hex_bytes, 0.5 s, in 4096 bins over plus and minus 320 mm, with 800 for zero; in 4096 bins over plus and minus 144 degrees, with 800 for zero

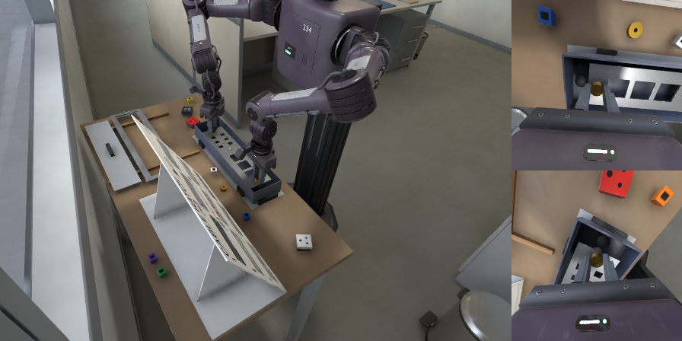R -126 770 1058, 0 100 0, 42 0 91, 22. L 57 768 784, 0 100 0, -57 0 82, 22. Base. Camera 830, 4 69 73, 100 -6 0

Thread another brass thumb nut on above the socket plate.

7FA806801808803B5BFFF8007FD802804802B5CFF9800800800
